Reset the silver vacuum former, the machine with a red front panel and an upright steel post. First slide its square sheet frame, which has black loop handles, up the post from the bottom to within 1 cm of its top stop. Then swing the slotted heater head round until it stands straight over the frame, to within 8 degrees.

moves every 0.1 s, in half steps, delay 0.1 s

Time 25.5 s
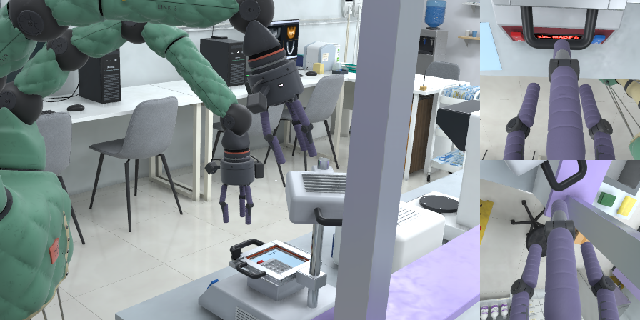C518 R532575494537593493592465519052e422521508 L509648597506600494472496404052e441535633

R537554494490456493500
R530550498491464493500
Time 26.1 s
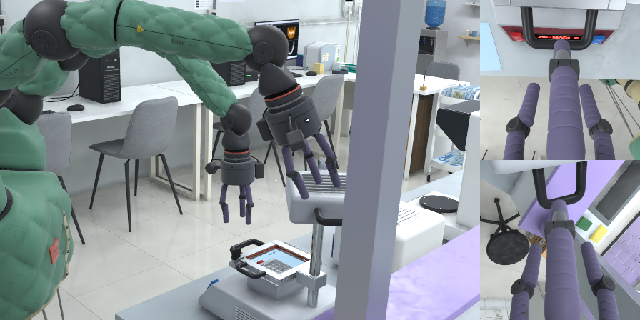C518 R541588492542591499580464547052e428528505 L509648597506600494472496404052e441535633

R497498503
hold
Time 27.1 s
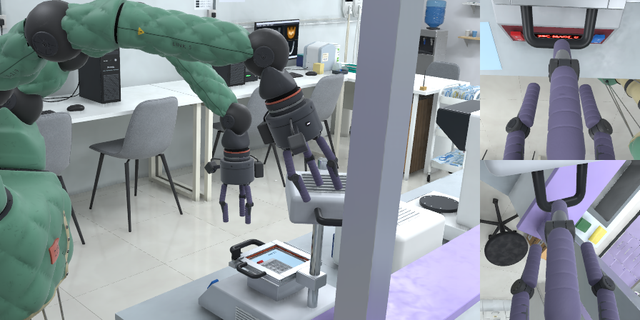C518 R541588492542591499580463548052e428528505 L509647597506600494472496404052e441535633

hold
L499510502
L502528501
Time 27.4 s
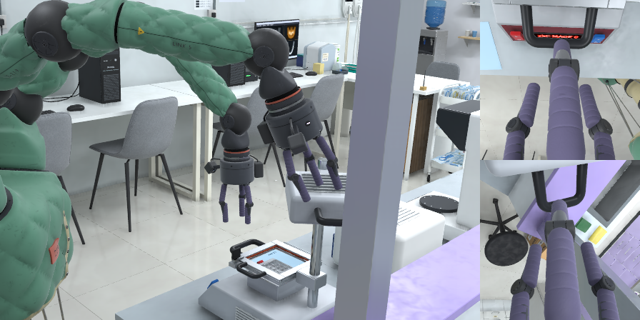C518 R541588492542591499580463548052e428528505 L509648597506600494472496404052e441535633

L502556499
L505578497
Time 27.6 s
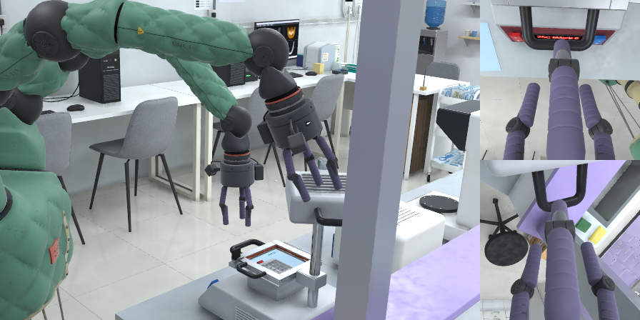C518 R541588492542591499580463548052e428528505 L509650597506600494472496404052e442536633

L507582496
L505576497
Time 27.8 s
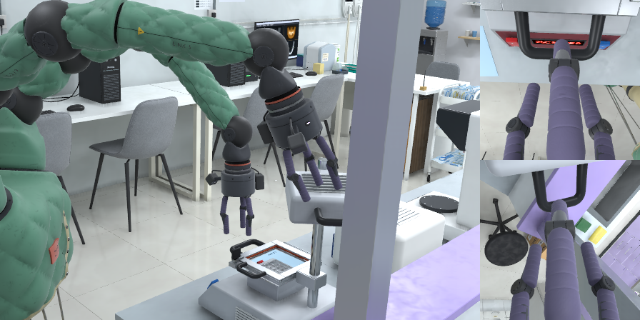C518 R541588492542591499580463548052e428528505 L509657597506600494472496404052e444539632

L503558497
L498542499
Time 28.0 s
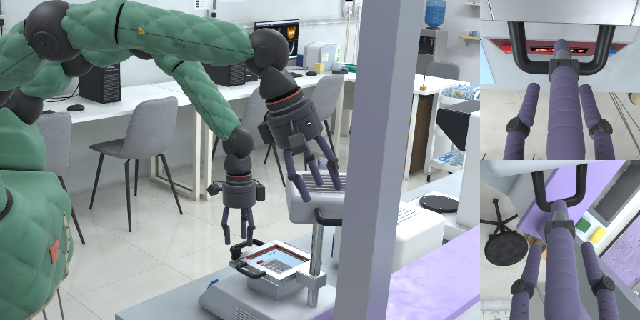C518 R541588492542591499580463548052e428528505 L510664596506600494472496404052e447544631

L500524500
hold
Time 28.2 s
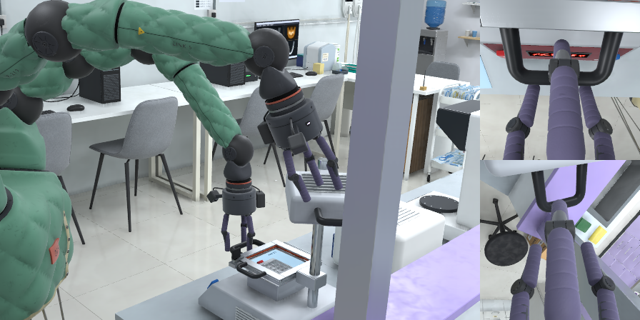C518 R541588492542591499580463548052e428528505 L510667596506600494472496404052e448547630

hold
L498496501500500500460
